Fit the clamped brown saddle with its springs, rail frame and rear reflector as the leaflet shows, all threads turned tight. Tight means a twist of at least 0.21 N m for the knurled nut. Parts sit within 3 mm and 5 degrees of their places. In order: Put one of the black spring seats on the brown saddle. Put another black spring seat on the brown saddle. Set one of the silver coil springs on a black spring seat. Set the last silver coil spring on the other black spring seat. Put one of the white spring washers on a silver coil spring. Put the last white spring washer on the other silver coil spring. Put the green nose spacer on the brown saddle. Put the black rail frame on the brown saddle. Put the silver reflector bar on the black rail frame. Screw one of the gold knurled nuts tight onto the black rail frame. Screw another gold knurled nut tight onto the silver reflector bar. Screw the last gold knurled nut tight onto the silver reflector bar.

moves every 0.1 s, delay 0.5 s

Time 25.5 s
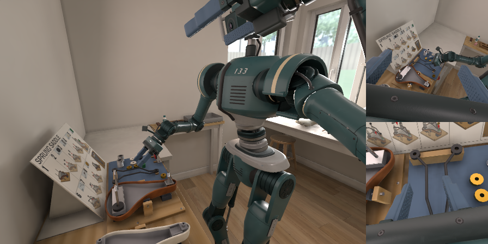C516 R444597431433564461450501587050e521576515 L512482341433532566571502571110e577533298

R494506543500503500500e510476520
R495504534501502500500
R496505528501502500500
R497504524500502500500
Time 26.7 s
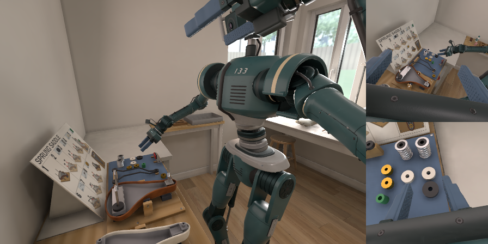C516 R437603479430564468459500591050e530549544 L512482341433533566571502571110e577533298

R492527496
R493524496e498519487
R495516497
R498507499
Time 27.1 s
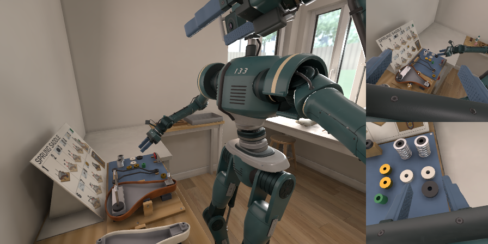C516 R436605478430564468459500591050e530549544 L512482341433533566571502571110e577533298

R499502500
hold
R500500500500500500474
hold
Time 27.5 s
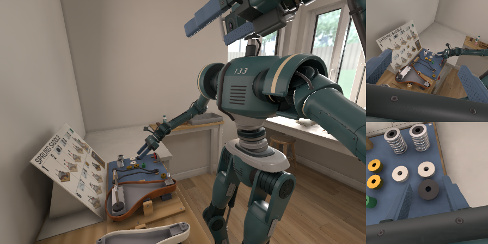C516 R433614477430564468459500591050e528556539 L512482341433533566571502571110e577533298

hold
hold
hold
hold
hold
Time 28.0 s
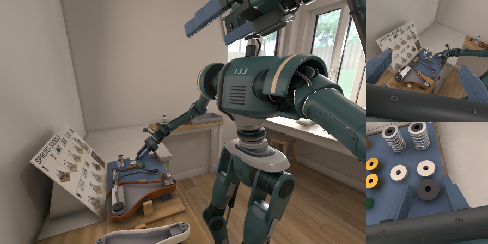C516 R433615477430563468459500591047e528558538 L512482341433533566571502571110e577533298

hold
R501496498
R503491494
R504484483500499500500
R504480472500498500500
R504477460500498500500e492514487
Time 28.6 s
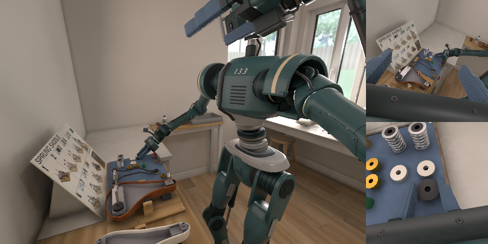C516 R433615477430563468459500591034e528558538 L512482341433533566571502571110e577533298

R504476452500497500500e489520480
R503476449500497500500e486522475
R503477448500497500500e482522472
R503478447499497500500e480522468
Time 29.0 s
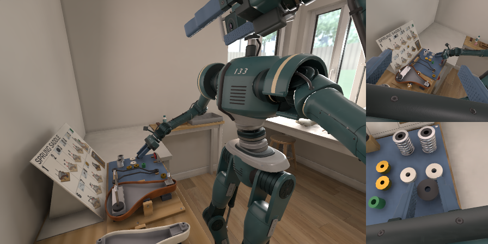C516 R434611472430563468458500591034e528558538 L512482341433533566571502571110e577533298

R503478447499497500500e479522464
R503478447500497500500e478520460
R503479446500497499500e477517456
R502479446500497499500e477514454
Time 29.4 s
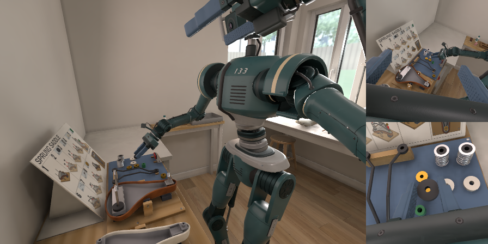C516 R436601453431563465455500589034e524565531 L512482341433533566571502571110e577533298

R502480447500497500500e478511453
R502480447500497500500e479508453
R502482450499497500500e481504455
R502484458499497500500e485501461
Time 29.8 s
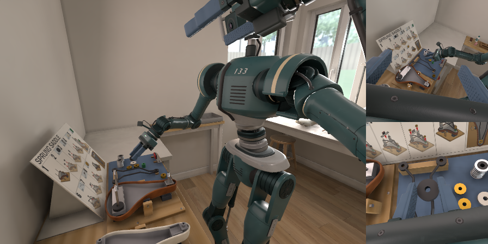C516 R438592431432563463452500587034e516574516 L512482341433533566571502571110e577533298

R502488467
R501490474500498500500
R501492479
R501495487
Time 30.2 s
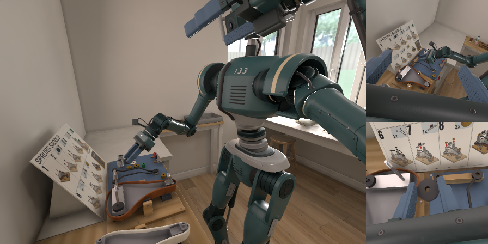C516 R440583409434564460448500585034e507578496 L512482341433533566571502571110e577533298

hold
R500500500
hold
R499500500
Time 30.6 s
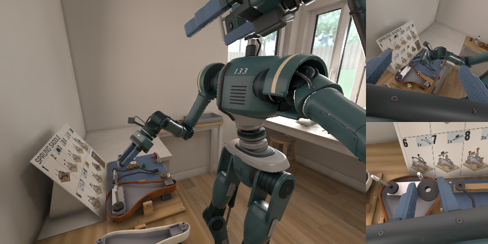C516 R440578396435563458446500584034e502578482 L512482341433533566571502571110e577533298

R497500498499500499500
R493500496498500499500
R488500492496500498500
R484501490495500498500
R486502491495500498500
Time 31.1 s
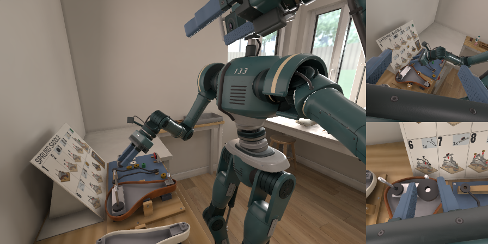C516 R441577394435563458445500584034e501578479 L512482341433533566571502571110e577533298

R491504495
R497506498
R499508499
R500510501e506503501
